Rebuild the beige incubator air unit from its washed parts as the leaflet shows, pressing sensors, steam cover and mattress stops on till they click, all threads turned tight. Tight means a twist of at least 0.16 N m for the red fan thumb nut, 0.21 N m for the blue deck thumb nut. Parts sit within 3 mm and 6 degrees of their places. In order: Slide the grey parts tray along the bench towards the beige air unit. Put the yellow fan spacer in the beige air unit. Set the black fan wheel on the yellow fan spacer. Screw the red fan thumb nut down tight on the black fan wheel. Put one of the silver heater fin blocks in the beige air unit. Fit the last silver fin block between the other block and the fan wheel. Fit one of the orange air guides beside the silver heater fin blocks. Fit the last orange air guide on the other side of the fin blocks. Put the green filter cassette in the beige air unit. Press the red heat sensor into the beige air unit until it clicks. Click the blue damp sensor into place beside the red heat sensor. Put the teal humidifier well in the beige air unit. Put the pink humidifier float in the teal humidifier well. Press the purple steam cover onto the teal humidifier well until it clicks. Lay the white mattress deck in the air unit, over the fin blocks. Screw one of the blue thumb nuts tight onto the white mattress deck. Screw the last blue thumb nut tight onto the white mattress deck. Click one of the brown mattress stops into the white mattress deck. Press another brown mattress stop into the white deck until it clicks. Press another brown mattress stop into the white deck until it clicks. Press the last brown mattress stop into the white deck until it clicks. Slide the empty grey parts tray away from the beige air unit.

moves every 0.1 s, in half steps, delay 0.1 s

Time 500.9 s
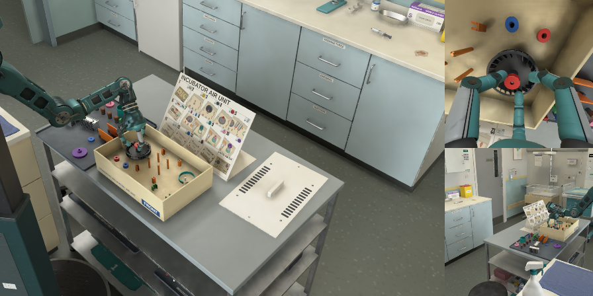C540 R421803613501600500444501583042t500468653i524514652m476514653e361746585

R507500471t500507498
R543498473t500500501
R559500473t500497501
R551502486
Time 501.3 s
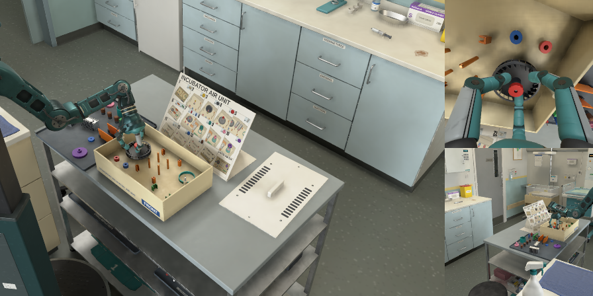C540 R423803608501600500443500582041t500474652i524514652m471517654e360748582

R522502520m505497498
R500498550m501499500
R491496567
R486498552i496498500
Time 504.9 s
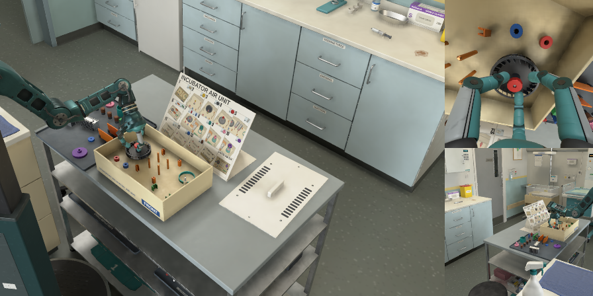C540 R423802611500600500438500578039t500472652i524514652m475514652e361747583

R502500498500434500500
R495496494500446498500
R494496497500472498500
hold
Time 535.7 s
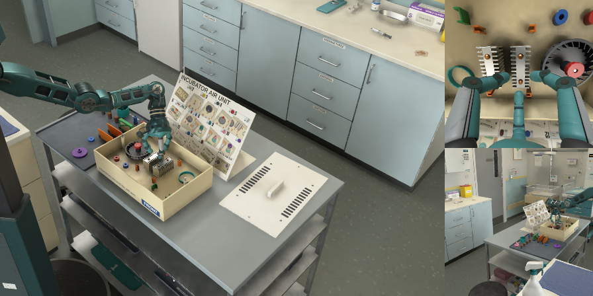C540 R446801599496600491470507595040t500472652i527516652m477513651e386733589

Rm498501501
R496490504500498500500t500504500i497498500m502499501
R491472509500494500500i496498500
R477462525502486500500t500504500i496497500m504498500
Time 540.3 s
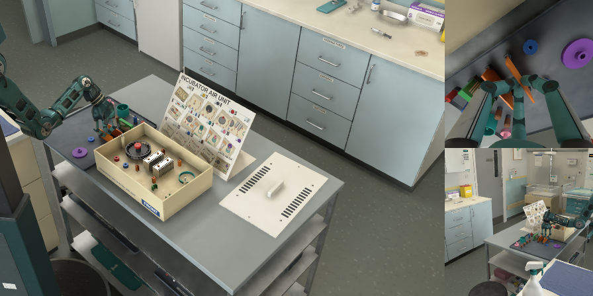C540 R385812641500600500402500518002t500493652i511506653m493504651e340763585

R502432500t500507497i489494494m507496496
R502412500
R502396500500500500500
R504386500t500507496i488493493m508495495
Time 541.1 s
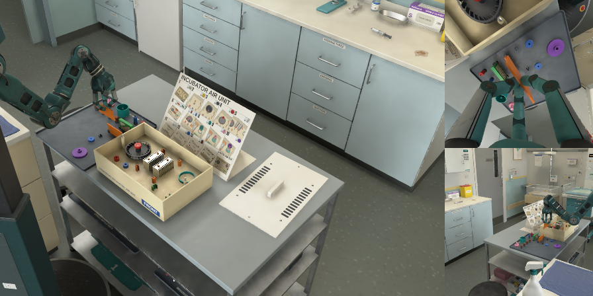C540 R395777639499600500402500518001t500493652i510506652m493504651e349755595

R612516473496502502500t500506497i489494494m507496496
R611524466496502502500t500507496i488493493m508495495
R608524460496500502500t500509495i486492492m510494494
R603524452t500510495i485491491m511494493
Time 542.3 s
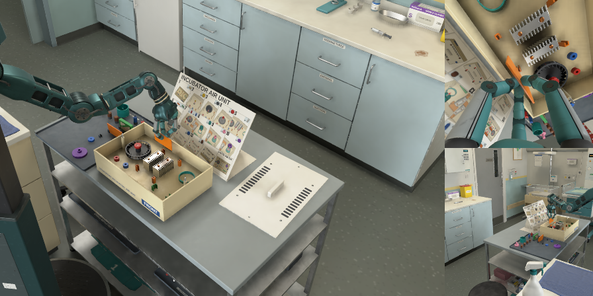C540 R455790607493600494402494520001t500493652i510506653m493504651e383739585

R529528473
R511520491
Rt500508496i487492493m509495495
Rt500506497i489494494m507496496
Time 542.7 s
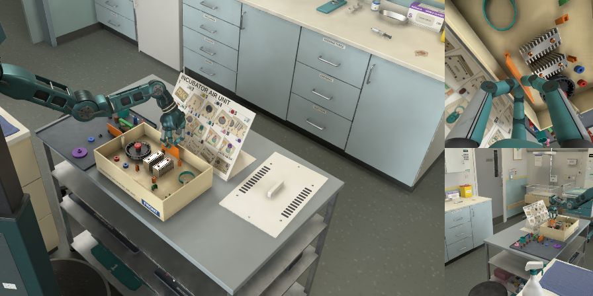C540 R459794603493600493402494521001t500493652i510506653m493504651e386737583

hold
hold
hold
hold
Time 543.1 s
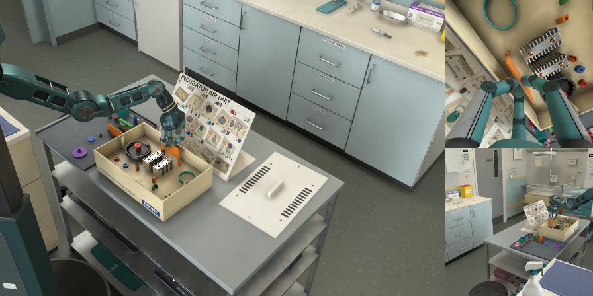C540 R459794603493600493402495521002t500493652i511506653m493504651e386738583

R504500498500498502500
R508502497501496506500
R506506497
R502514500
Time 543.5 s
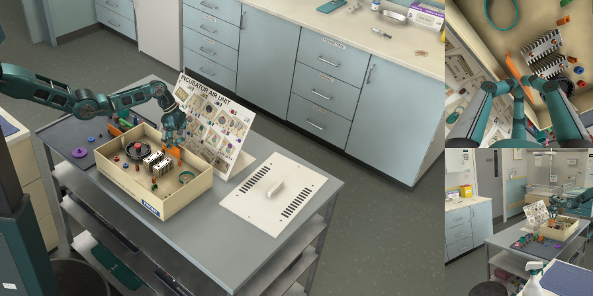C540 R460794603491599493402492520002t500493652i511506653m493504651e387736583

R500524500
R500526500
R500528500
R500528500
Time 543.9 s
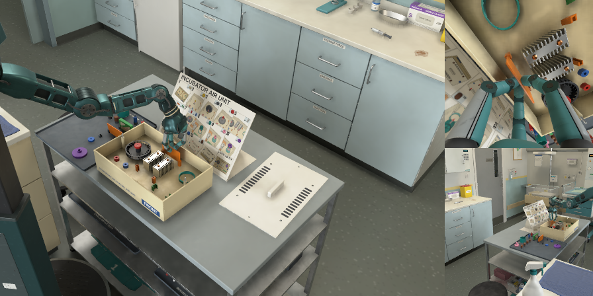C540 R460800603491599493402492519002t500493652i511506653m493504651e388735583

R500520500
hold
hold
hold
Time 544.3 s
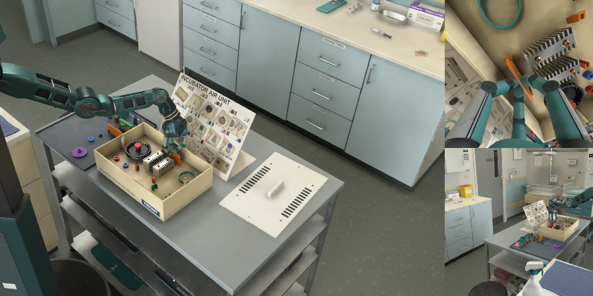C540 R460802603491599493402492519002t500493652i511506653m493504651e388734584

Rt500503498i494497497m504498498
R500498500t500501500i499500500m501500500
Rt500499500i501500500m499501500
Rt500498500i501501500m498501500
Rt500498499i501501499
R500496500t500498500m498501500
R500484500t500498500i501501499
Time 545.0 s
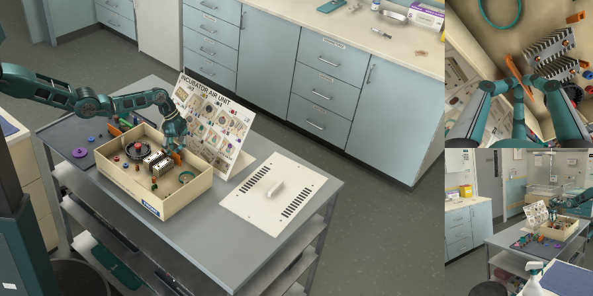C540 R460802603491599493402492519007t500490652i513508653m491505652e388734584

R500472500
R498478500t500498500
Rt500498500i498499500m499501500
hold
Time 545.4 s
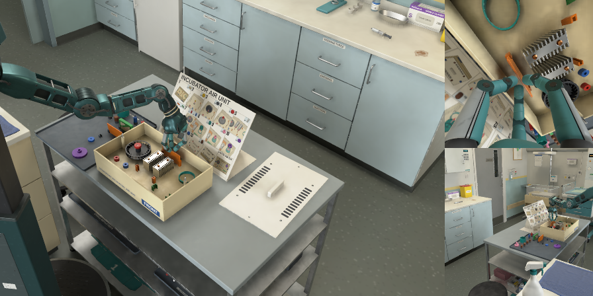C540 R460798603491599493402492519010t500488652i514508652m490506652e388735583

R500500500m499501501
hold
hold
R494480505t500497500i502501500m497502500
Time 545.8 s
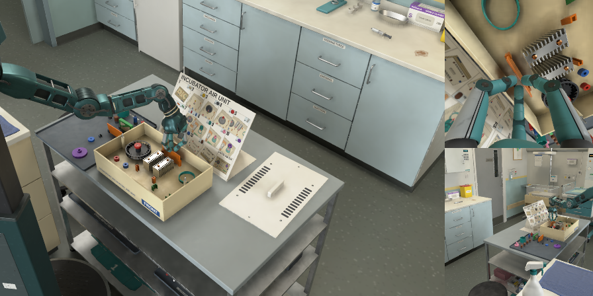C540 R460798603491599493402492519010t500487652i512507652m489507652e388735583

R486464516t500491500i507504500m492505500
R466466542502500498500t500490500i509505500m491505500
R445482564502500498500
R428492578502500498500
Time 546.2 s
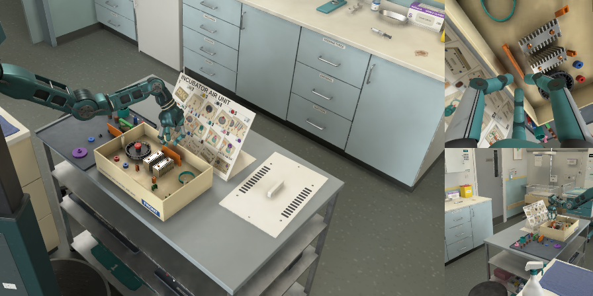C540 R455793609492599494402493519026t500478652i518510652m482510652e385737585

R423496583502498498500
R418498580504498498500
R414498576504498498500
R411498570504500498500
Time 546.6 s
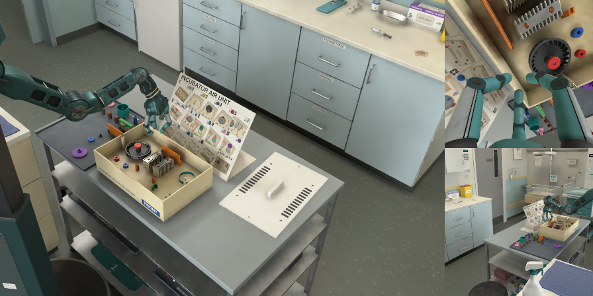C540 R439792625494600496402495518031t500476652i521512652m480512653e375744591

R409498568502500498500
R407498565502500498500
R404498561502498498500
R400498555504498498500
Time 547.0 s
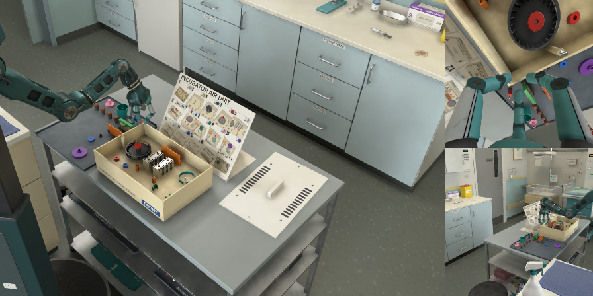C540 R421791639497600497402497518031t500476652i521512652m480512653e364749596

R399500549504500498500
R400510543504500498500
R406526539502498498500
R434556525502498498500
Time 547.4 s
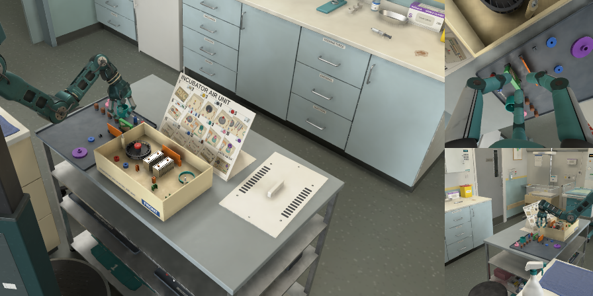C540 R398794650500600500401500517031t500476652i521512652m480512653e349754598

R467576514
R490574503
R498554500
R500528500
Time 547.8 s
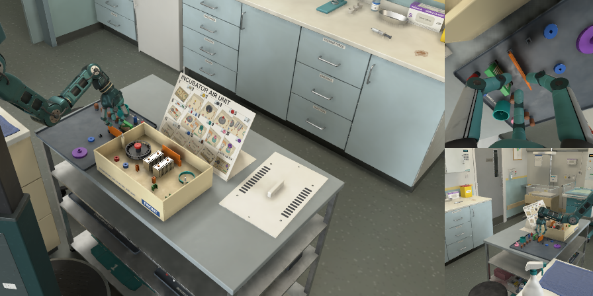C540 R394807652500600500401500517031t500476652i521512652m480512653e346756596

R500510500
hold
hold
hold
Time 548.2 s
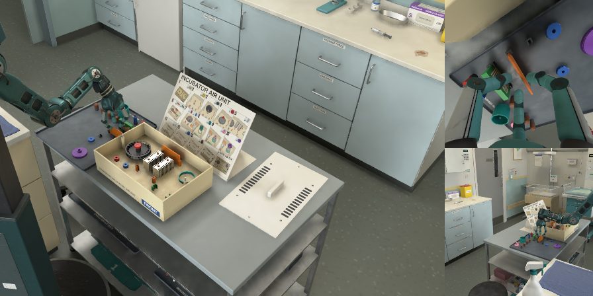C540 R394809652500600500401500517031t500476652i521512652m480512653e346756596

hold
hold
R498516496t500504500i496498500m505497500
R497530494498502500500
R497530494t500504500i496498500
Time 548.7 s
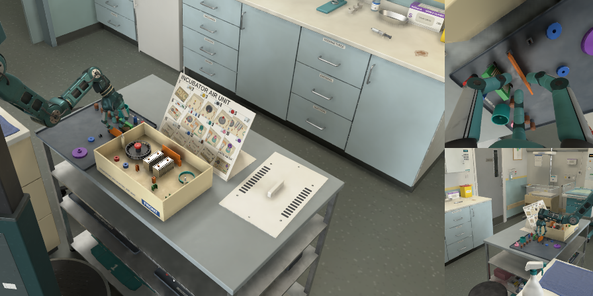C540 R393811651500600500401500517027t500478652i519511652m481511653e346756595

R500516500t500504500i496498500m505497500
Rt500504500i496498500m505497500
R500502500t500504500i496498500m505497500
Rt500504500i496497500m505497500
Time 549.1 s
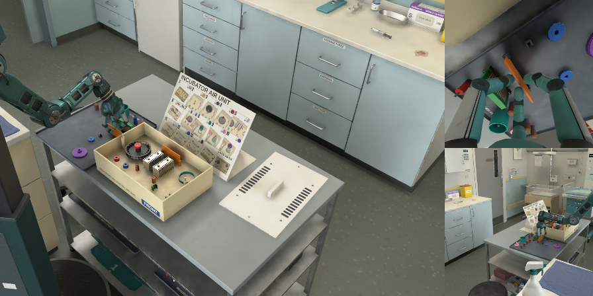C540 R393814651500600499402500517016t500483652i515509652m487507653e346756595

Rt500504500i496497500m505497500
Rt500504500i496497500m505497499
Rt500504500i495497500m506497499
Rt500504500i499500500m506497499
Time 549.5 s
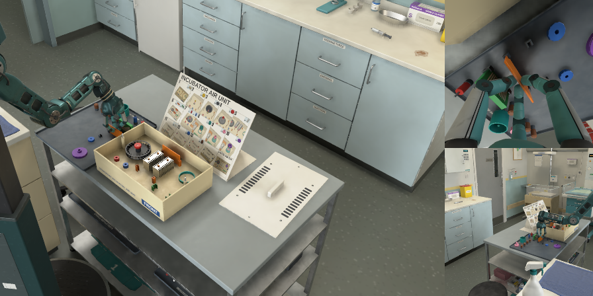C540 R393814651500600500402500518008t500487652i511507653m490506654e346756595

Rt500505500
Rt500505500
R498498498t500506500
R498484498t500504497i492495496m508495495
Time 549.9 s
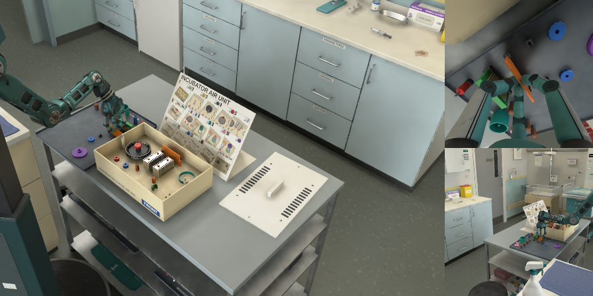C540 R393814651500600500402500518004t500491653i512507654m492504654e346756596

R498466498t500507495i487492493m513492492
R500448500t500508494i485491492m515491491
R500434500t500507496i488493493m512493492
R502416502
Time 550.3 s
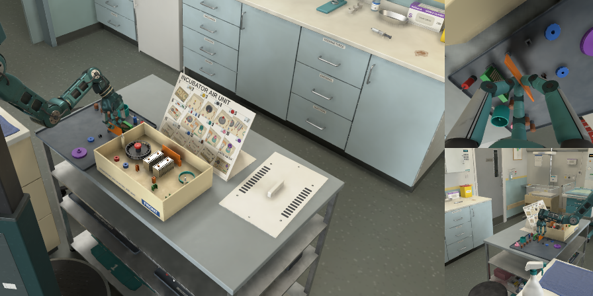C540 R393808651500600500402500518001t500492652i511506653m494503653e346756596

R504402498
R518402484t500507496i487492493m513493492
R536416466t500508495i486492492m514492491
R560450443498502502500t500510495i484491491m516491490
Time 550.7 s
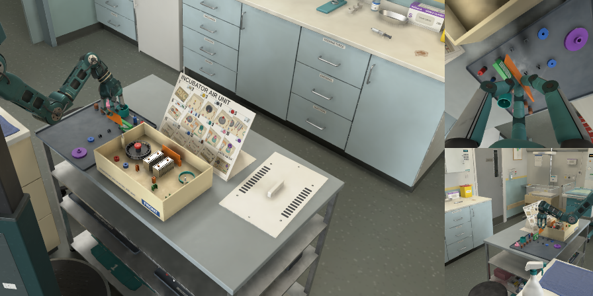C540 R394789650500600500402500517001t500492652i511506653m494503653e348754598

R574484427496502504500t500508495i486492492m513492491
R580504419t500506497i489493494m511493493
R575508415496500502500
R568508410
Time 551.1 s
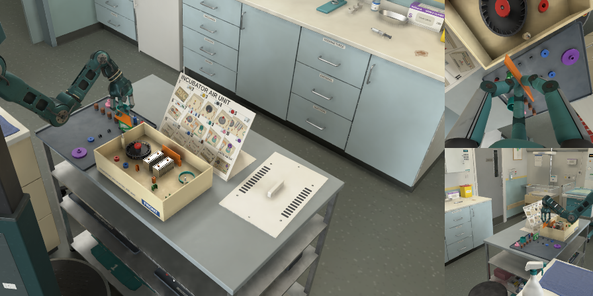C540 R408783636498600499402498518001t500492652i511506653m494503653e355754594

R564508408496502500500
R560508405496502500500
R556508403496502502500
R551508400
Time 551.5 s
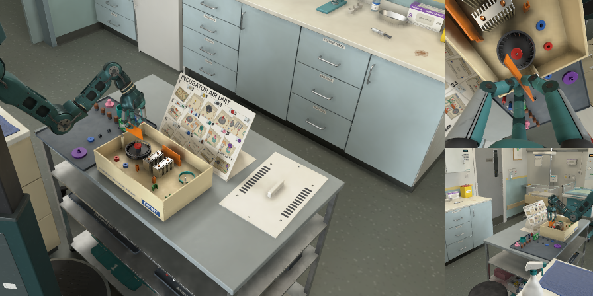C540 R422785617497600496402497519001t500492652i511506653m494503653e361756585

R547508398498502502500
R541508395
R535508396496502502500
R527514402
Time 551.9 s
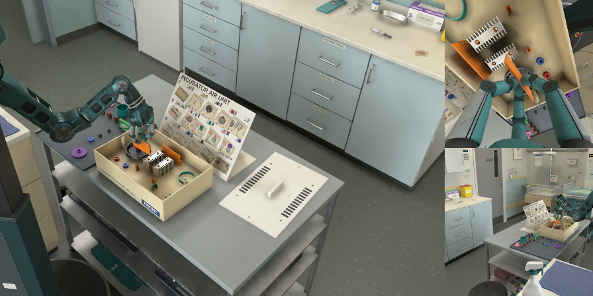C540 R432787594494600495402496520001t500492652i511506653m494503653e365757573

R523522415496500500500
R514532442
R507536473498500500500
R501526492
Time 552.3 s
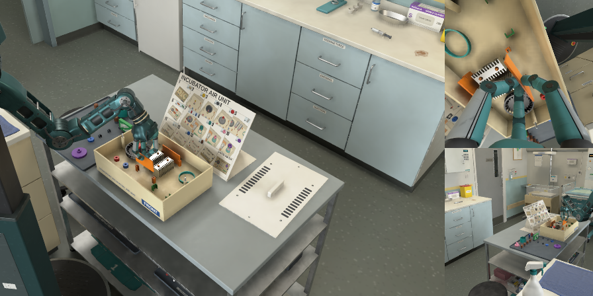C540 R436792578494600493402495521001t500492652i511506653m494503653e364759567

hold
hold
hold
hold
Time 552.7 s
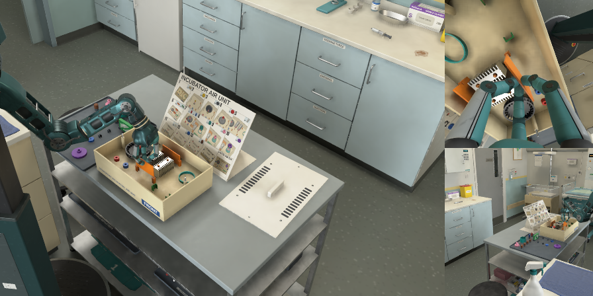C540 R436794578494600493402495521001t500492652i511506653m494503653e364759567

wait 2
R500498502502502504500
R502500502505504508500
R502506500505502506500
R500516500
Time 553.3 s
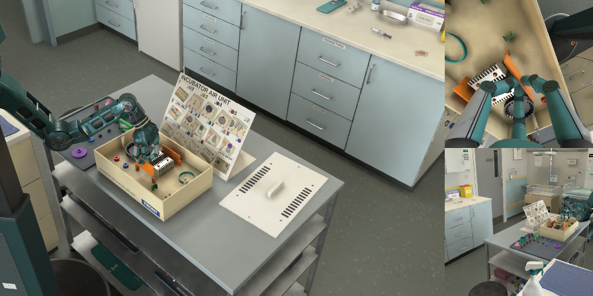C540 R436794578491599495403493522001t500492652i511506653m494503653e365758567

R498522500
R498526500
R500530500
R500530500
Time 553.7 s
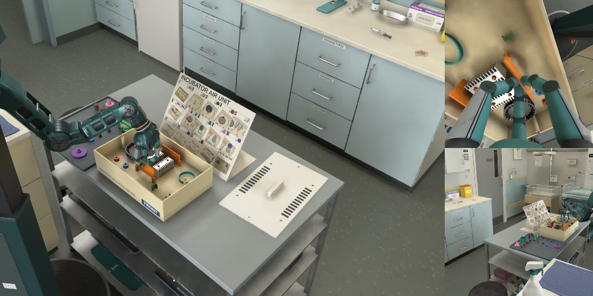C540 R436798578490599496403491522001t500492652i511506653m494503653e364759567

R500520500
hold
hold
hold
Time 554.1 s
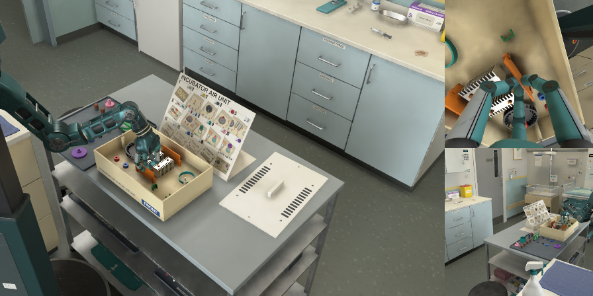C540 R436802578490599496403491522001t500492652i511506653m494503653e363759566

R500498500t500504497i491495494m509495494
Rt500493500i501500498m497502498
Rt500482500i511507499m484509499
R500498500t500479501i515509500m480511500
Rt500483501i515509501m481511501
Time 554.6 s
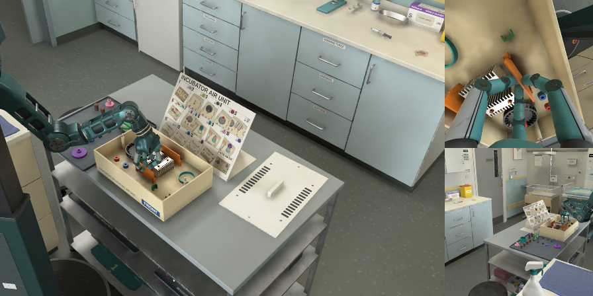C540 R436802578490599496403491522025t500477652i518511652m484510652e364759566

R500496500t500492501i508505501m490506501
R500482500
R500464504
R498454518
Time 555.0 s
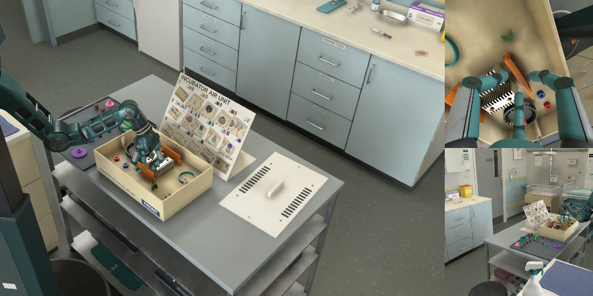C540 R436798578490599496403492522044t500469653i526515653m474515653e364759567

R496454541
R492470573502500498500
R489486602
R483498615502498496500
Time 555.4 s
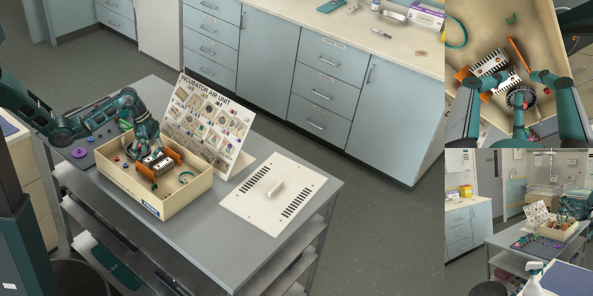C540 R436792589492600496403493522044t500469653i526515653m474515653e366757571

R479500617502498496500
R473500616504498496500
R468498612
R462496609502498498500
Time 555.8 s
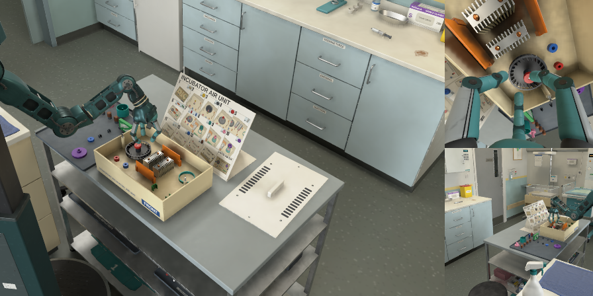C540 R430792616494600497402495521044t500469653i526515653m474515653e365754584

R458498607502498496500
R452498608504498496500
R445498605
R441496601504500498500
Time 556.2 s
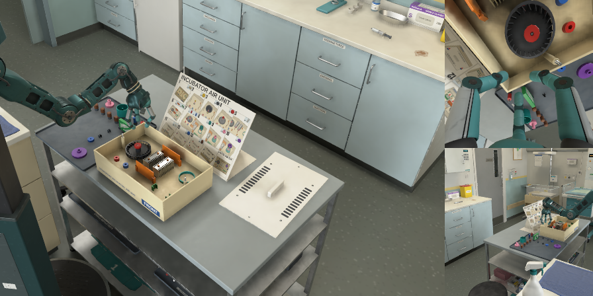C540 R422791635497600498402497519044t500469653i526515653m474515653e363751592

R436500598502498496500
R434510594502498496500
R437524585
R453552562502500500500
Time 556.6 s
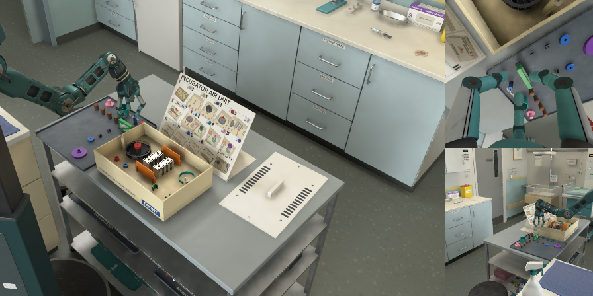C540 R409793655499600499402499518044t500469653i526515653m474515653e358747603

R472574537
R487576513502500500500
R496554504
R500530500
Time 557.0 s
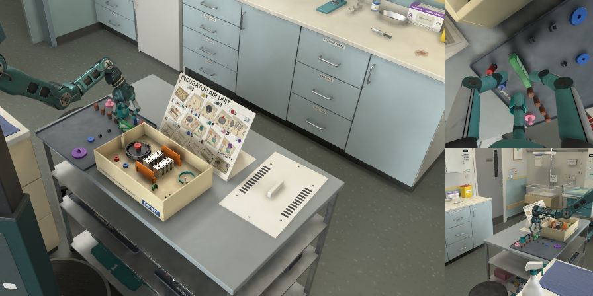C540 R404807662499600500402500518044t500469653i526515653m474515653e355745608

hold
hold
hold
R502500498
